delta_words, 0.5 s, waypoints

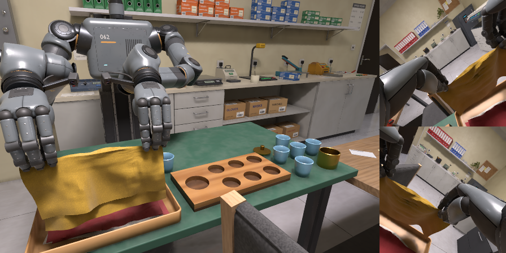R -240 179 337, 21 94 -28, 44 -34 -83, 0, tips 17 41 122, 24 56 123, 6 57 124, -13 53 121. L -80 180 409, 8 94 -34, -34 35 87, 0, tips 16 -40 125, 24 -53 126, 6 -53 125, -13 -48 121. Base. Camera 381, 0 34 94, 100 -1 0

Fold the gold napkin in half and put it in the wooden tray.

R right 0t501504499i500497499m500499500r500500500 L right 0 open 1t502485495i499511496m500504498r499500500 B500500500
